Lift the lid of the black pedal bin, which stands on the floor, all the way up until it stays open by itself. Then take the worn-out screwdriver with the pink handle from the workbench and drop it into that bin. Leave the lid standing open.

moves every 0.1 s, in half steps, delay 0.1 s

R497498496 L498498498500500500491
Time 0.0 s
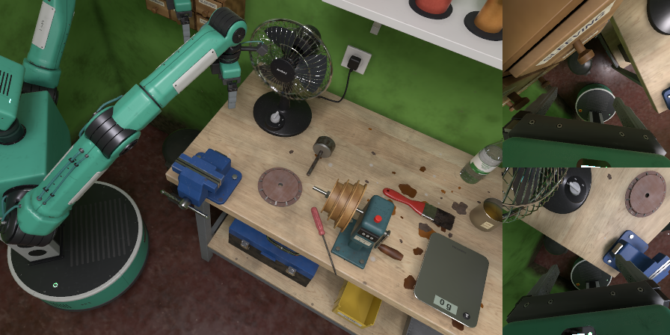C557 R493694441500600499527499404110e428673384 L455693509500600499527499404110e367664523

L497508492502498498500
L494526485503496493484e492514526
L488548476506494487500e486528551
L485570468507492481491e484542565
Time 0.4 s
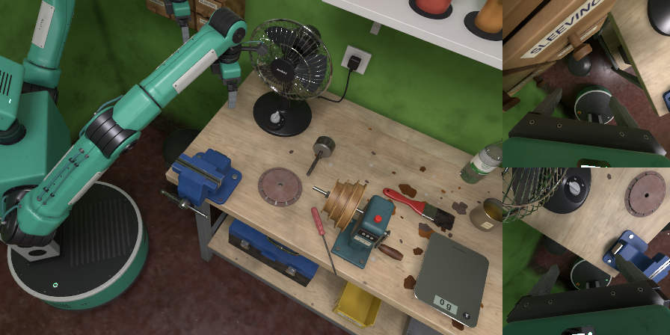C557 R494694441500600499527499404110e428673384 L455697507503600501529500404093e366665525

L484586464508492476500e481540560
L484594462508490476491e481532546
R497500496 L484596460508490476500e485526535
L486598464507492479492e492520526
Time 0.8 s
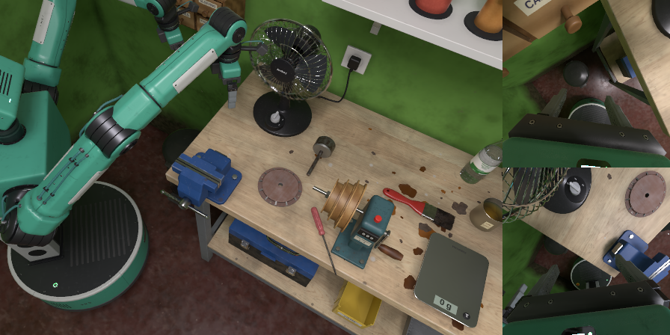C557 R493694441500600499527499404110e428673384 L452716499519598509536501407075e361672537

L489600467507492481500e499520520
L489600471505492481491e514534524
L490602475505494481500
L493602481503494483491
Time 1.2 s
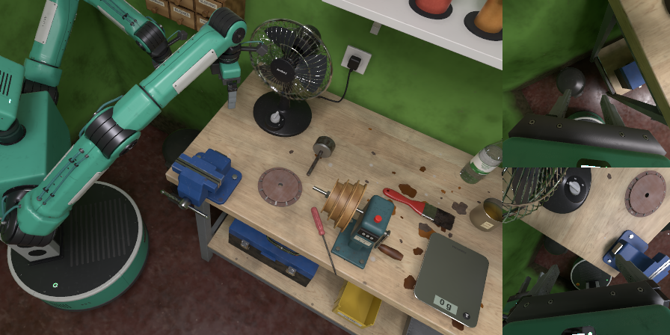C557 R493694441500600499527499404110e428673384 L450738493533593515542500409058e360677542

L494604485502496486500
L496604488502496488491e539540514
L499606494501498492500e546554519
L502604498499500492492e544560519
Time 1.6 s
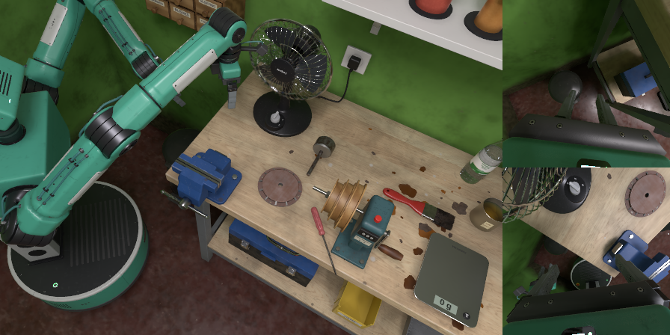C557 R493694441500600499527499404110e428673384 L449761491542589518545498411040e366684545

L505606505e540572524
L508606511497502496491e536592533
L511606517496502499500e529590532
L509604519494504499491e519592531
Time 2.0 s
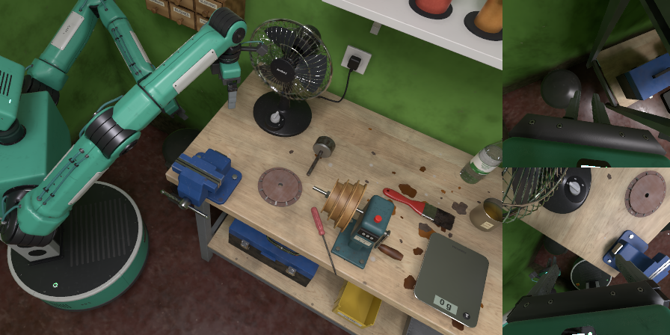C557 R493694441500600499527499404110e428673384 L451784492544588517544495410023e374699551

L505602517496504499500e515594528
L500604512497502494494e515584518
L493604505500500490500e516580512
L483604497502498488495e512600514
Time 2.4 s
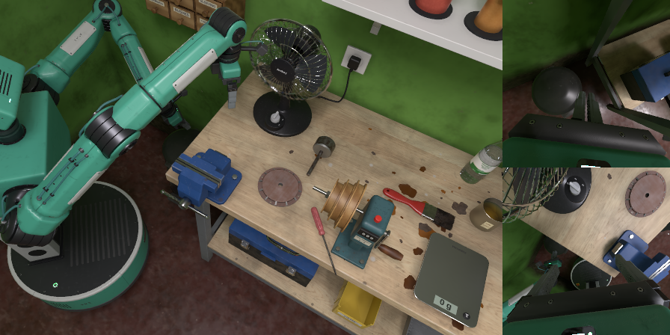C557 R493694441500600499527499404110e428673384 L452807496547587514542491410006e377717556

L474600490501496484500e511604508
L467596485503494479500e516594499
L462590478506494477500e522592488
L457586472508492474500e521606482
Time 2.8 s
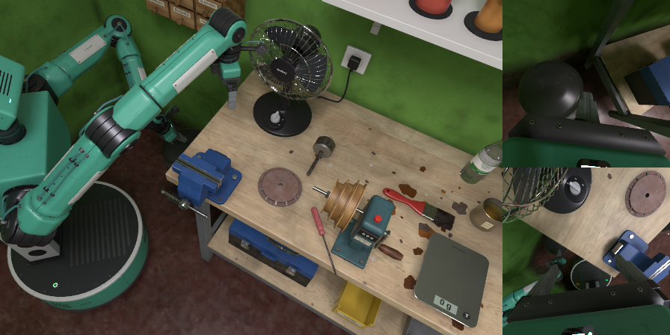C557 R493694442500600499527499404110e428673384 L447826494555582516544488411000e380737558

L453584469508490472500e511628478
L448578466509490470500e507632470
L445574462511488468500e509634456
L443568458511488468500e494640450
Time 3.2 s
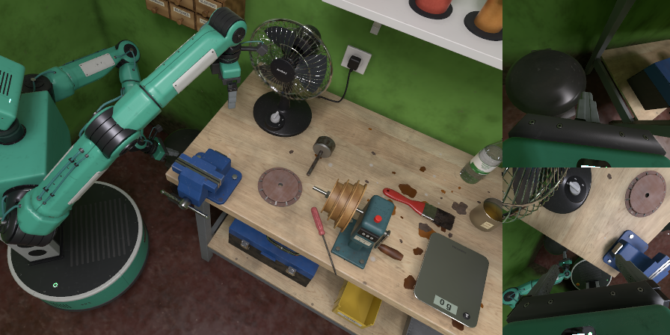C557 R493694442500600499527499404110e428673384 L436846487570566527548485413000e383762553

L443562458509488468500e472642450
L441556459509488470500e448640452
L452542467508490474500e441614459
L464528477505494483500e449580470
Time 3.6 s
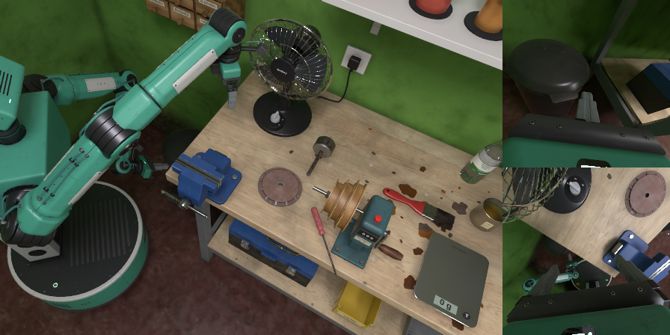C557 R493694441500600499527499404110e428673384 L424859479579548538552480417000e378792543

L480514487505496491500e467544483
L493504493
L499500496500500498500
hold
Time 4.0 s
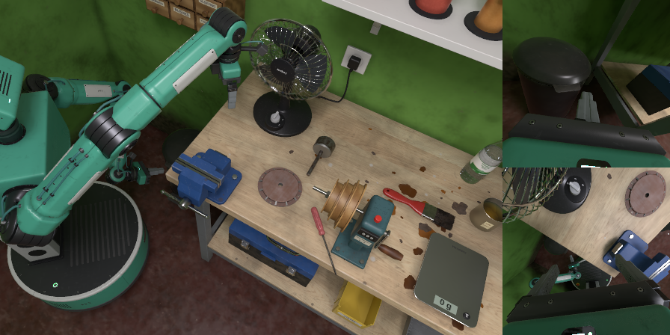C557 R493694441500600499527499404110e428673384 L421862477581542542553479418000e370803538

hold
L501510504
L503526508
L506546509
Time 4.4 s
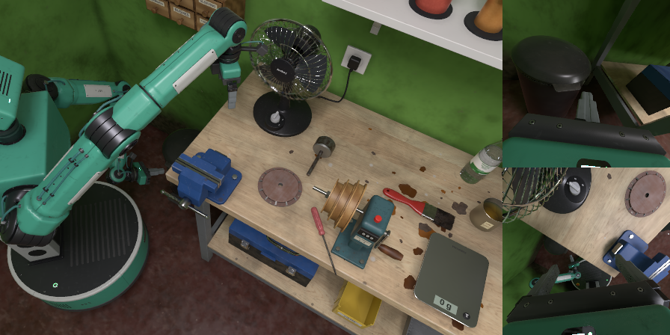C557 R493694441500600499527499404110e428673384 L421864477581542541553479418000e370804538

L508562511e498514488
L506568511e500516486
L503564508500502502500e499516484
L503554508e496514486
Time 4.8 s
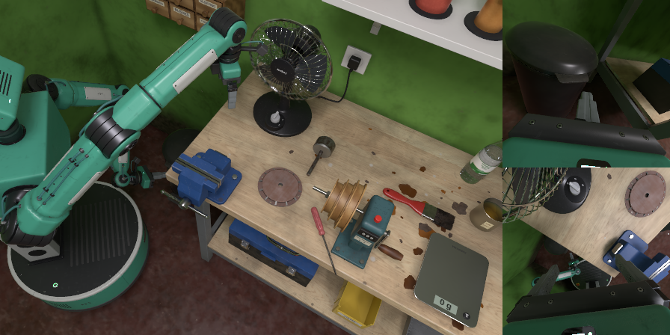C557 R493694441500600499527499404110e428673384 L423877480581541541553479418000e369807536

L506542513e497508492
L511526520e498500500
L514510526e500492510
L517500530e501486516
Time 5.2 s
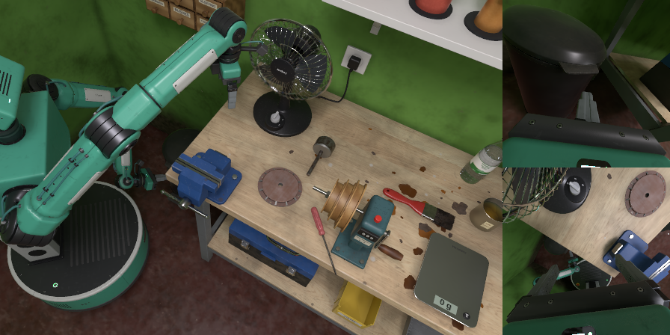C557 R493694441500600499527499404110e428673384 L424885483581542541552479417000e369809534

L517496530e501484516
L512486522e501484516
L506474511e501484516
L503466504e502484514
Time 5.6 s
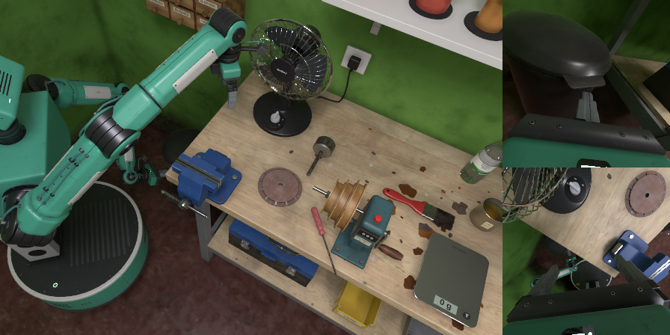C557 R493694441500600499527499404110e428673384 L427884488581542540552479417000e368805538

L502462500e502484512
L500456500504498499500e504484512
L500446502506496501500e506482513
L505430507509494503500e509476517
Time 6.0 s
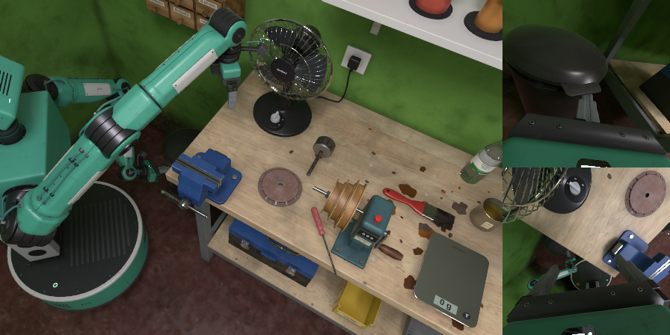C557 R493694441500600499527499404110e428673384 L428876489581542542553480417000e369802541

L508412515511492504500e509468521
L514400524515492504500e512458524
L517396532515490504500e513452528
L523396541515490506500e509448529
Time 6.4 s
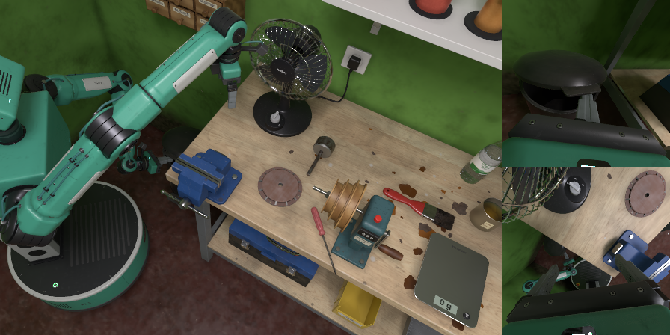C557 R493694441500600499527499404110e428673384 L430857493577541549558489419000e371795546

L528400548515490506500e505444532
L533406557515492506500e501440532
L536414563515492504500e499442531
L540420571515490504500e495442531
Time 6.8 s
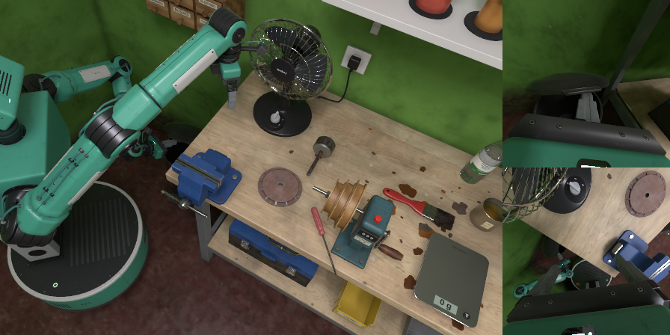C557 R493694441500600499527499404110e428673384 L436837504571539558563500423000e371783552

L543428576515490504500e492444528
L545436582515490506500e488446526
L548444585515490506500e487452522
L551454589515492506500e487458518
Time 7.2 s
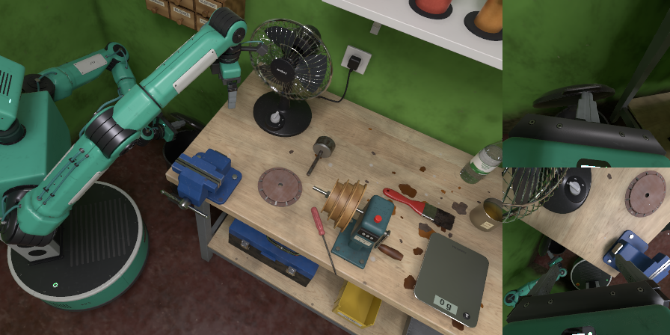C557 R493694441500600499527499404110e428673384 L445823520565535567569510428000e369771559

L551462591515492504500e490464514
L546474584515492504500e495474509
L540482573513492504500e499480506
L531490556509494503500
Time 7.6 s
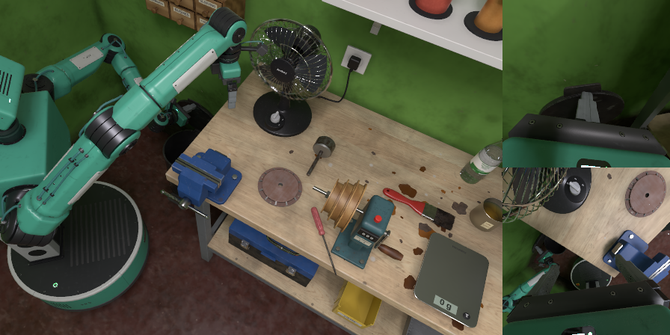C557 R493694441500600499527499404110e428673384 L455816539560530574572520434000e367763562

L523494541506496501500
L515498530504498501500
L512498522504498501500
L506498513
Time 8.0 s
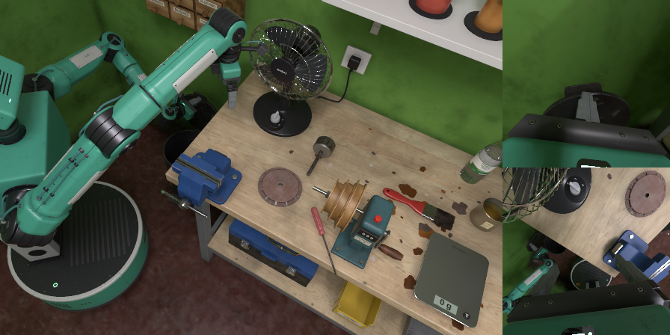C557 R493694441500600499527499404110e428673384 L460815548557528577574524437000e367761563

hold
L500496498
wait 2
L500498498
hold
L499496496
hold
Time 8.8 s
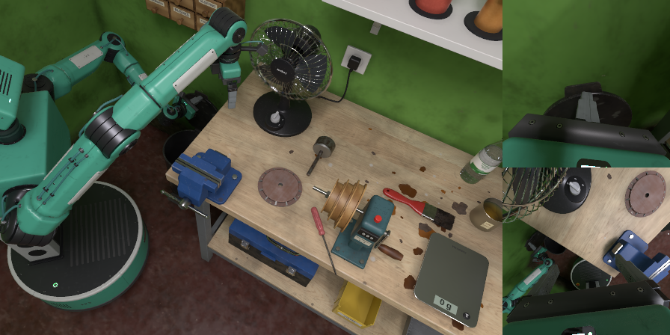C557 R493694441500600499527499404110e428673384 L460815549557527578574525437000e367761563

hold
hold
R497496496 L498494498
R497490496e505498507 L498488498e502488500
R497480496e505486505 L500478500e504478499
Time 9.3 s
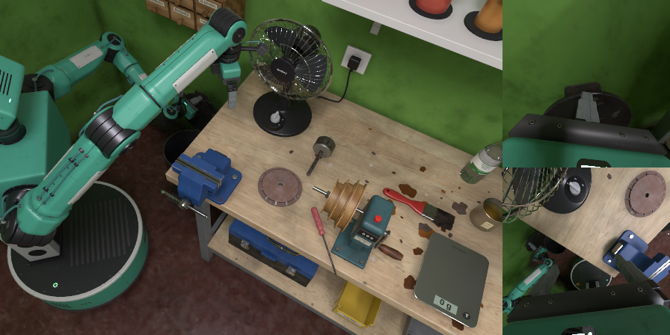C557 R493694441500600499527499404110e428673384 L460815549557527578574525437000e367761563

R497470496e505476505 L500468498e504470497
R497460496e505470505 L498460498e502464500
R498454498e504468510 L498452498e502458500
R498446498e504470515 L500444498e500454500
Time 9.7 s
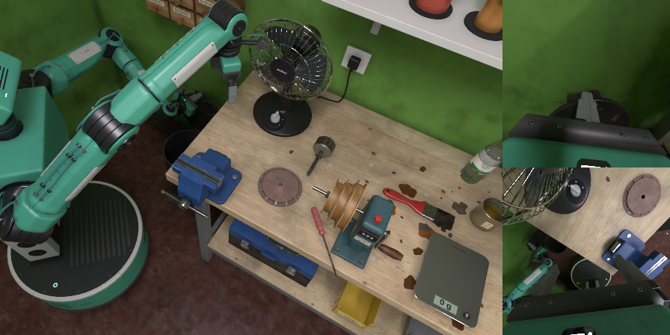C557 R493688441500600499527499404110e428667384 L460809549557527578574525437000e367755563

R497446496e505470517 L500444498e500454500
R497452496e504466512 L500450500e500456500
R497456496e505464505 L498456500e502458500
R497456496e505462503 L498456498e502458498
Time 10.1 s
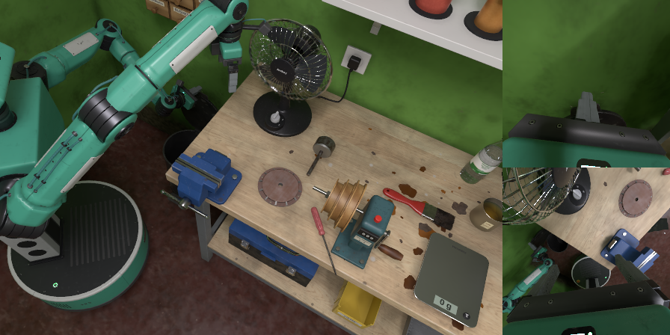C557 R493677442500600499527499404110e428659386 L461798549557527578574524437000e367745563

R497456494e505462503 L498454498e502458498
R497454494e503464508 L500454498e502458500
R497454496e504466510 L500452498e502458500
R498458498e505464505 L500454498e504458499
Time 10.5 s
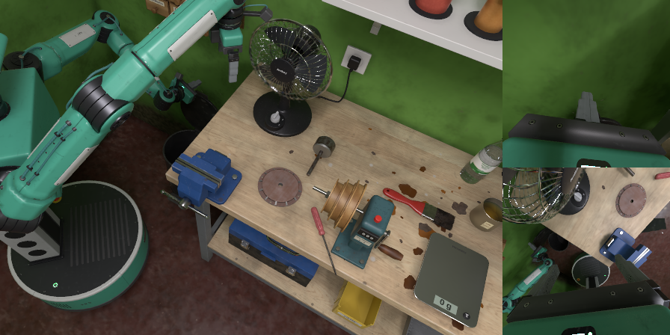C557 R494667441500600499527499404110e428649385 L460789549557527578574525437000e367735563

R497456496e505462503 L498454498e502456500
R497454494e505462505 L498454498e502456500
R495454497e503464508 L500452498e502456500
R495456497e503466508 L500452498e502458500
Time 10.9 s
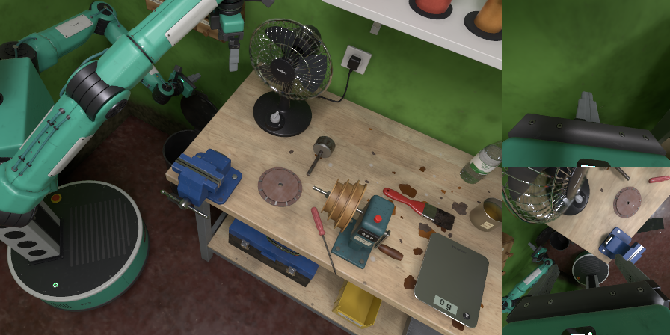C557 R494658441500600499527499404110e428640385 L460779549557527578574525437000e367726563

R497460496e505466507 L500456498e504460499
R497460496e505466505 L498458498e502460498
R497456496e505466507 L498456498e502458500
R497454496e506466509 L498454498e502458500
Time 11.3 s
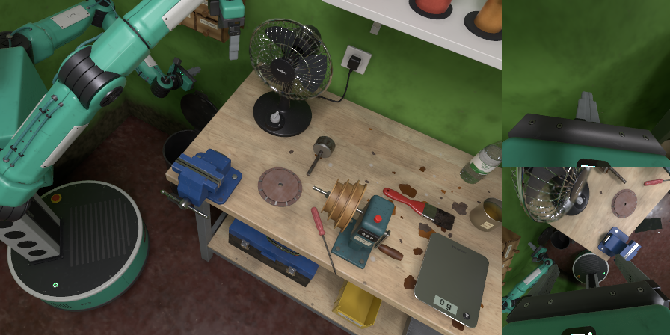C557 R494649442500600499527499404110e428631385 L460770549557527578574525437000e367717563

R497456496e505464507 L500454498e504458497
R497456496e503462506 L500452498e504456499
R497454494e503462506 L500450498e502454500
R495456495e505462505 L498454498e502458500
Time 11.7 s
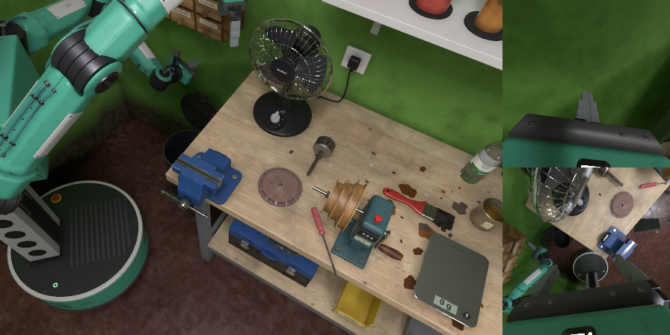C557 R494639442500600499527499404110e428621385 L460761549557527578574525437000e367707563

R495464497e504460499 L498464498e504462497
R497474496e504466497 L500474498e506470497
R499484496e502486502 L499484496e506482497
R497494496e505502507 L499492496
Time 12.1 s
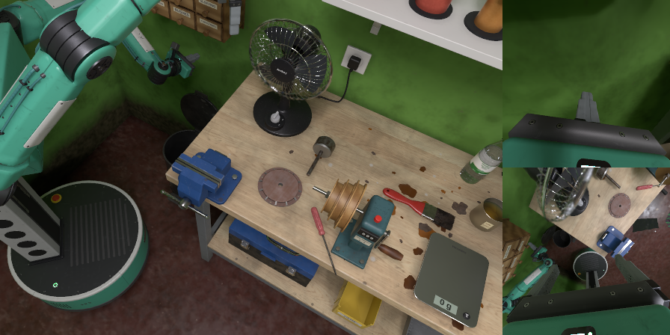C557 R493632442500600499527499404110e428611384 L460753549557527578574524437000e367699563

Re505510507
hold
hold
R505510483501506496493 L480500489
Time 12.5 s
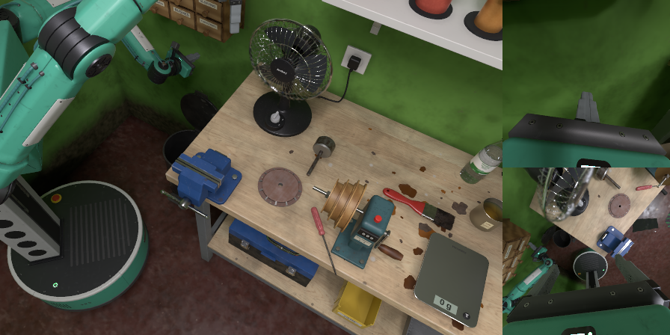C557 R494631442500600499527499404110e428610384 L461753549557527578574525437000e367698563

R516524471501514494486e513496457 L461508482504502499500
R527540455502522489500e525500431 L436522494508504497500
R536552448504528485494e530506418 L419536515510504496515
R540562443503534483500e529512416 L412544532512504496500
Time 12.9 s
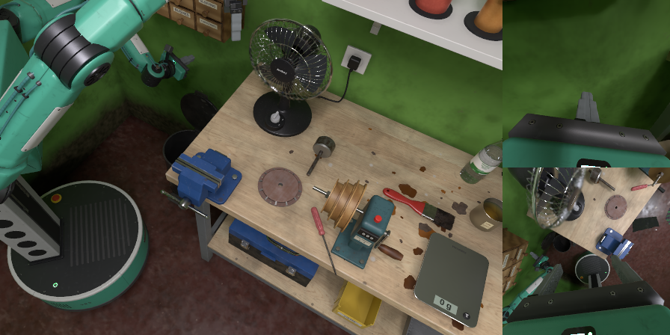C557 R497636437505600500518499402096e430609374 L453755547558525577573525437000e364700564

R540564443501534484493e527514425 L413544540512504496520
R540566443501534484500e526518433 L415546548514504496500
R539568441501536484493e525524439 L415546552513504494515
R539572441499536484500e528534445 L417546552511504494500
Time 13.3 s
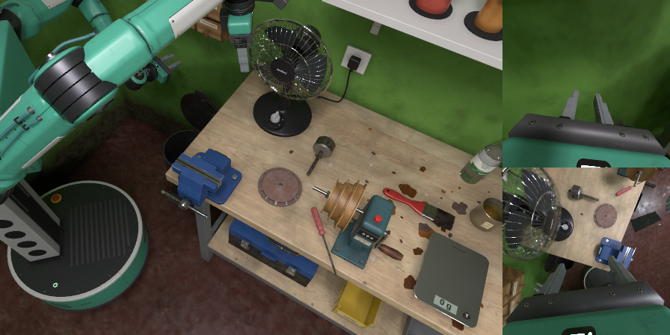C557 R505648427515599499497499400083e435610357 L437764554561518577572528437030e350701567

R538572443499534484494e523528456 L419546553512504496515
R534576446497534484500e523530464 L422546555514504496500
R532580448496534485493e524534474 L422546557514504496500
R531584453494536487500e529542481 L422546557512504496500e458514501
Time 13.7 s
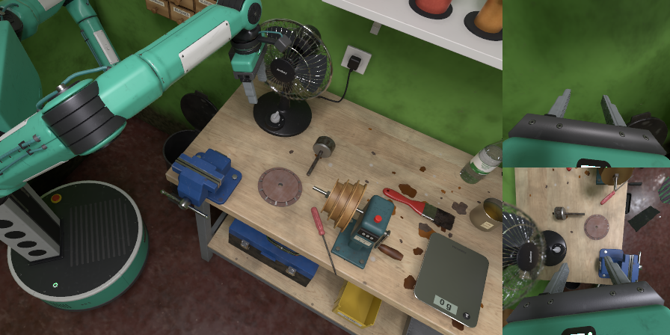C557 R515666414527596492468502405070e440616346 L418776567564507577571532438060e339703569

R531586453494536487493e533544489 L422546559512504496500e459518498
R533584454494536487500e533552493 L422546559512504496500e471518497
R539580455494536487493e534556499 L424544559512504496500
R547578454496536486500e537562504 L426544556512504496500e479528493
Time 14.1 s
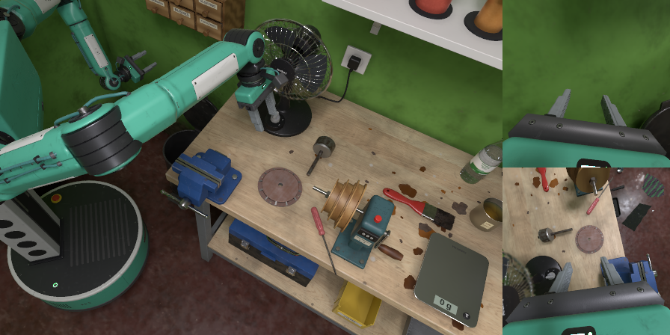C557 R521682406533593482447502415056e446625342 L403785578566500575570535438060e331706569

R551574453496534485495e533562507 L434540553510504496500e480530491
R551574453496534485500 L446532541508502497500
R553570453497536484500e529560520 L466518526506502497500
R557570452497536484500e530570522 L482508511
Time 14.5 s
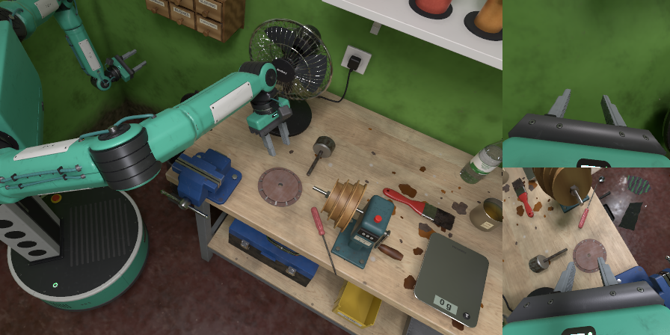C557 R533701396536588468425507434044e452637343 L387795591569492572569538439060e328711567

R559570452498534486500e527570528
R559568452498534486500
R560564454497534484500e523576543
R556562457497532484500e521586543
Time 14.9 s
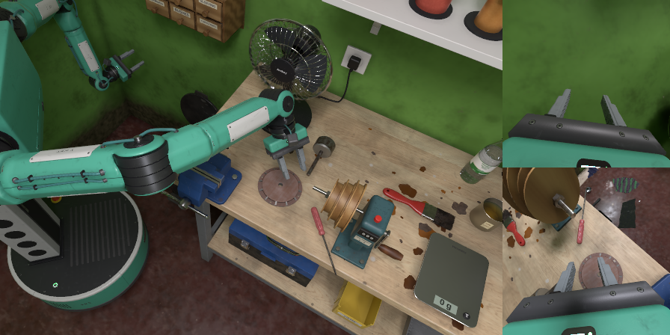C557 R546716386535584458412514455044e458651348 L385796593569490572569538439060e328712567

R550556460498530486500
R538540470500522490500
R525524480501514492500
R510510488
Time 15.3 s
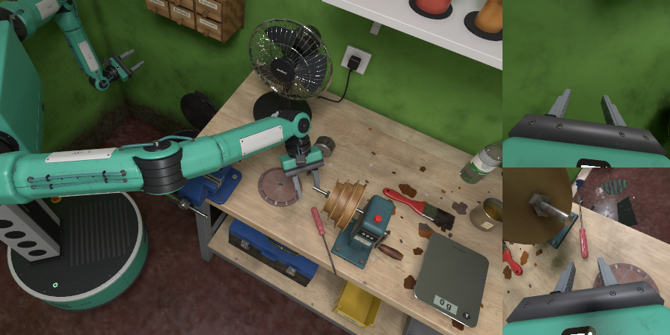C557 R557729379532580450406522475044e461666357 L385796593569491572569539439060e328712567

R501502496500502498500
hold
hold
L500498500
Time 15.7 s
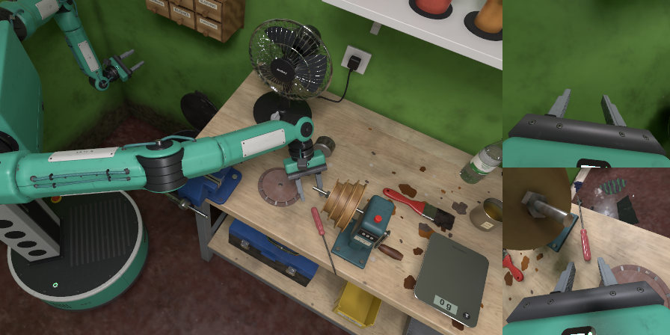C557 R559730378532579449406524478044e461669359 L385796593569491572569538439060e328712567

hold
R495496495
hold
hold
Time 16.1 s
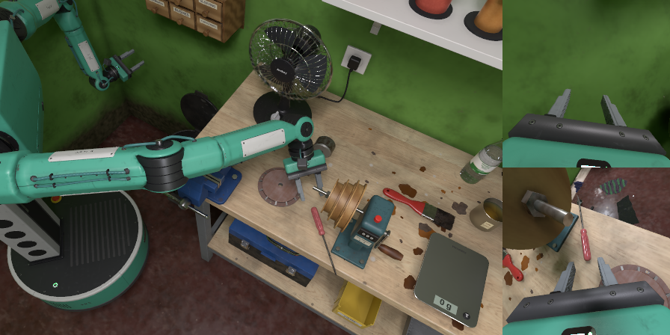C557 R559730377532579449406524478044e461669359 L385797593569491572569538439060e328712567

hold
R497498496500500500496
R499500494
R500504490500500500496
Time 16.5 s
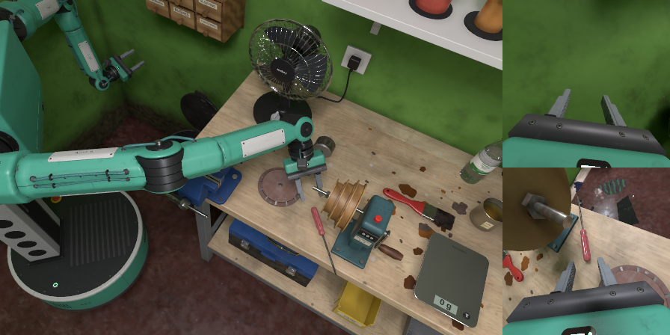C557 R559730377532579449406524478040e461668358 L385797593569491572569538439060e328712567

R500506488
R500506488500500500496
R500504488
R500506490
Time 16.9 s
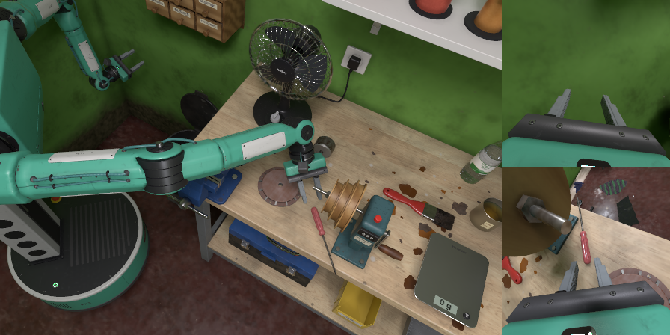C557 R559731375532579448405524478032e461669358 L385797593569491572569538439060e328712567

R500506488
R500506488
R500504488
R500504490
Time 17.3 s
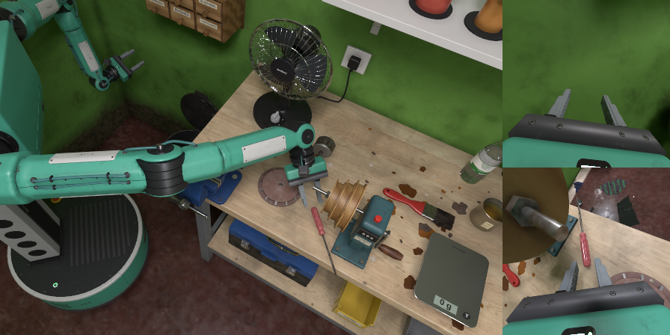C557 R560733374532579448406524478032e461670357 L385797593569491572569538439060e328712567

R502504489
R502506488
R500506488
R500508490
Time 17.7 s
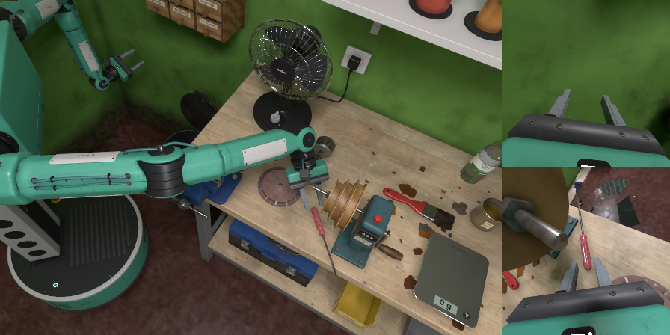C557 R561734372532579448406524478032e462671357 L385797593569491572569538439060e328712567

R500508490
R501508492
R501506492
R501506492
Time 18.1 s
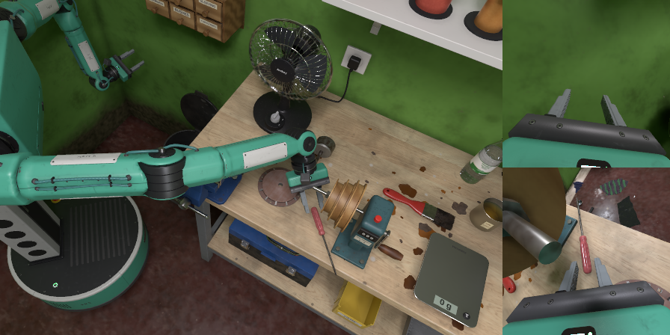C557 R561736370532579448405524478032e462673357 L385797593569491572569538439060e328712567

R501506492
R501508492
R501508492
R500508490
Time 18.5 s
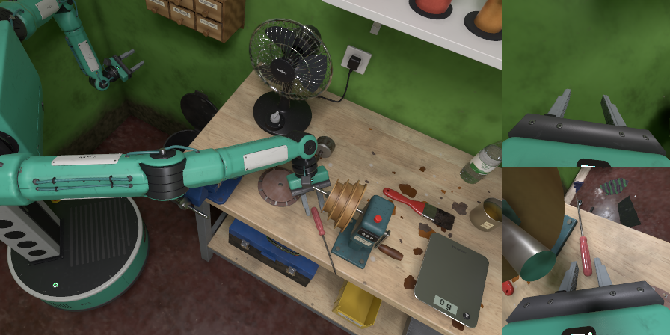C557 R562738369532579448406524478032e462675357 L385796593569491572569538439060e328712567

R499506492
R499504494
R499502494
R499504494
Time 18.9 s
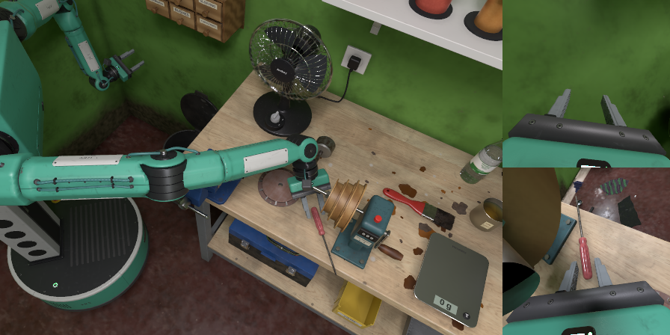C557 R563740368532579448405524478032e462676358 L385796593569491572569538439060e328712567

R499502494
R499502494
R499502494
R499504494
